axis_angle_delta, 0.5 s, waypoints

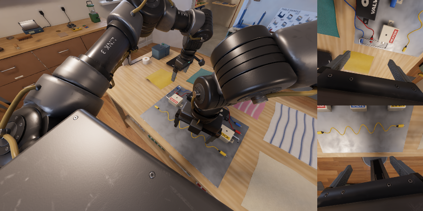R 316 23 214, 0 0 -100, 0 -100 0, 110. L 651 221 171, 4 17 -99, -98 22 0, 110. Base. Camera 114 39 589, 51 32 -80, 53 -85 0

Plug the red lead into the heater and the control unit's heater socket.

right position: 0.0 0.0 -2.2; rotation: 0.43 -0.87 0.25 0.1
left position: -0.1 0.0 -2.2; rotation: -0.21 -0.93 0.29 0.1
base: 0.0 0.0 0.0
